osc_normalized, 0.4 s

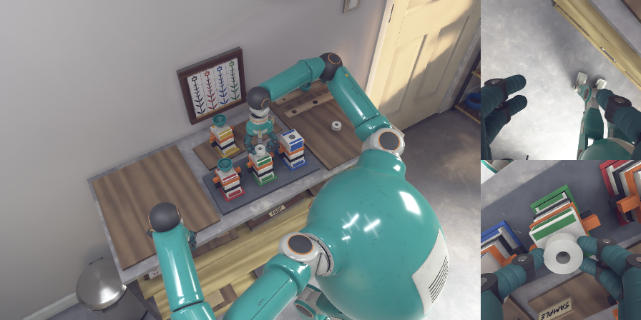R 441 -55 153, 0 0 -100, 74 67 0, 30, tips 0 -23 145, 12 24 146, -12 24 146. L 338 416 181, 0 0 -100, 28 -96 0, 70, tips 0 45 145, 12 -43 147, -12 -43 147. Base. Camera -110 589 1117, 46 -45 -77, -76 -64 -8

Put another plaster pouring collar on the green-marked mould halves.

[0.014, 0.003, -0.032, 0.000, 0.000, 0.000, 0.76, 0.000, 0.000, 0.000, 0.000, 0.000, 0.000, 0.000, 0.000, 0.000, 0.000, 0.000, 0.000, 0.000, 0.000, 0.000, -0.12, 0.000, 0.000, 0.000, 0.000, 0.000, 0.000, 0.000, 0.000, 0.000, 0.000, 0.000, 0.000]
